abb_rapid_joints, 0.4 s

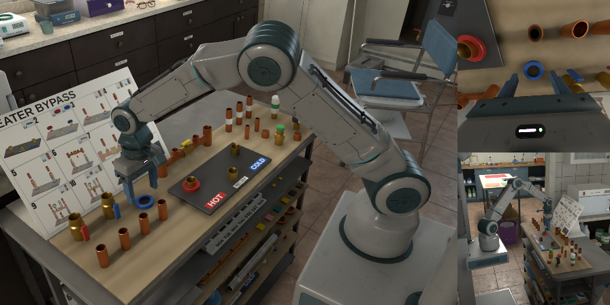R joints -29 42 -16 87 13 53 14, 609 179 52, 0 0 -100, 10 99 0, 67. Torso joints 429. Base. Camera 55 705 696, 41 -71 -58, -86 -51 2
MoveAbsJ [-28.6,42.0,-15.9,87.1,13.3,52.6,14.3], vmax, fine, tool0;
g_MoveTo 66.6;
Set_torso [429.0];
Set_base [0.0,0.0,0.0];

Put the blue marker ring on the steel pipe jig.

MoveAbsJ [-28.2,44.5,-15.2,87.5,13.9,50.1,14.2], vmax, fine, tool0;
